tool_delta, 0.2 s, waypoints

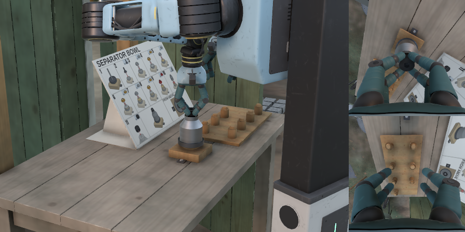R 150 460 1696, 0 100 0, -89 0 46, 60, tips 19 -38 131, 19 38 131, -19 38 131, -19 -38 131. L 50 509 1501, 0 100 0, -100 0 2, 5, tips 19 10 129, 19 -11 129, -19 -12 129, -19 11 130. Base. Camera 640, 0 33 94, 100 0 0

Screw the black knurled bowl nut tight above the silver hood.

R500500500500500500501t500500500i500500500m500500500r500499500 L500499499500500567495t500490496i500516492m500517492r500483492
